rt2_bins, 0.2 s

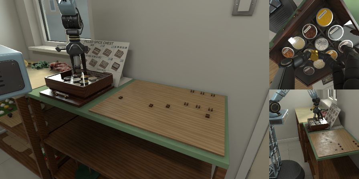R 536 356 114, -3 -4 -100, 54 84 -5, 17, tips 0 -22 175, 30 96 176, 0 18 177, -30 96 175. Base. Camera 94 -456 381, 69 60 -40, 66 -76 0

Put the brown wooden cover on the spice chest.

0 128 128 124 128 128 128 252 128 128 128 128 128 128 128 128 128 128 128 128 128 128 128
